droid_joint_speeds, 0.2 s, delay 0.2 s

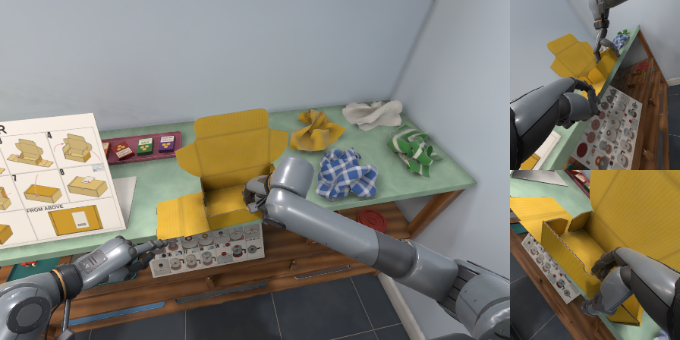R joints 17 40 -42 124 24 -77 40, 486 -91 842, -11 1 -99, 94 33 -10, 60, tips 17 8 124, 27 85 125, 6 85 124, -16 85 121. L joints -31 37 -1 138 67 -50 -39, 392 200 839, 25 -28 -93, -61 70 -38, 0, tips 35 -77 94, 30 -110 121, 6 -40 65, -13 -37 59. Torso joints 641. Base. Camera 124 -15 1396, 67 -13 -73, -19 -98 0

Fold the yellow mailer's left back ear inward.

[-0.01, 0.01, 0.00, 0.01, 0.00, 0.00, 0.00, 0.26, 0.000, 0.000, 0.000, 0.000, 0.000, 0.000, 0.000, 0.000, 0.000, 0.000, 0.000, 0.000, -0.38, -0.44, -0.17, -0.14, -0.12, 0.66, -0.42, 1.00, 0.000, 0.000, 0.000, 0.000, 0.000, 0.000, 0.000, 0.000, 0.000, 0.000, 0.000, 0.000, -0.001, 0.000, 0.000, 0.00]
